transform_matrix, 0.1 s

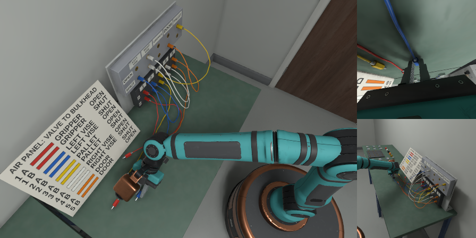R 637 469 19, -8 64 -77, -99 -13 -1, 14. Camera 429 518 897, 29 -39 -87, -78 -62 2
matrix: 0.100 -0.992 -0.076 0.637 -0.761 -0.126 0.636 0.469 -0.641 -0.006 -0.768 0.019; gripper: 0.014

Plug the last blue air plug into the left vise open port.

matrix: 0.086 -0.994 -0.066 0.639 -0.764 -0.108 0.636 0.465 -0.640 -0.004 -0.768 0.040; gripper: 0.000
